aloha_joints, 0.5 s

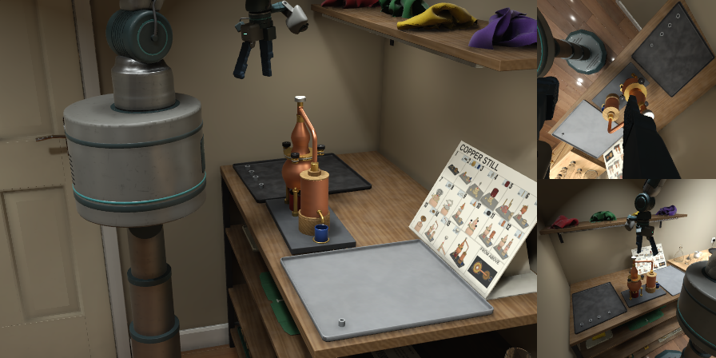R joints -27 14 132 0 28 90, 395 187 464, 9 5 -99, 89 45 10, 90. Torso joints 528. Base. Camera -52 -1566 825, 23 90 -36, 97 -26 -2
[-0.472, 0.245, 2.296, 0.005, 0.497, 1.568, 1.00, 0.528, 0.000, 0.000, 0.000]

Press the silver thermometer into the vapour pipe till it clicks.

done
